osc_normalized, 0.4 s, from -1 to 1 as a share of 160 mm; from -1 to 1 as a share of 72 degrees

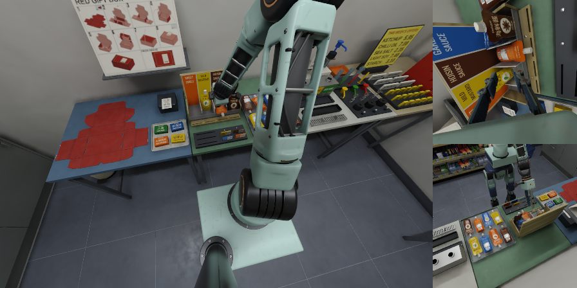R 593 -5 175, 60 -1 -80, -80 -1 -60, 41. Base. Camera -15 121 757, 49 -10 -87, -20 -98 0

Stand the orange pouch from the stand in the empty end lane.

[-0.284, -0.144, -0.285, -0.004, -0.267, 0.003, 0.40, 0.000, 0.000, 0.000]
